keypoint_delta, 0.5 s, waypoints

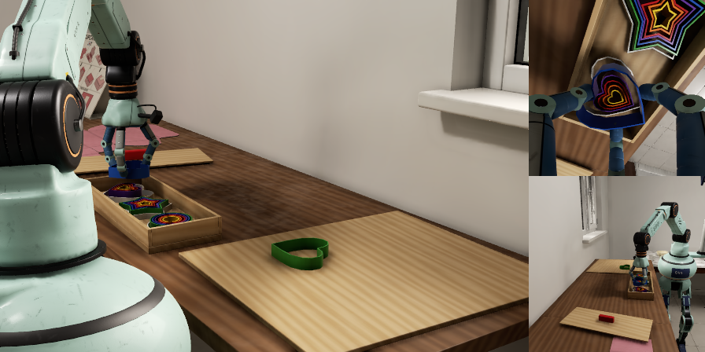R -293 398 1546, 2 100 -1, -89 1 -45, 59, tips 0 -38 146, 32 18 146, -33 18 147. Base. Camera 1325, 0 26 97, 100 0 0

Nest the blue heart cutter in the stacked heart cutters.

R488515509482500501514499505t500506498i494496498m507496498 B500500500
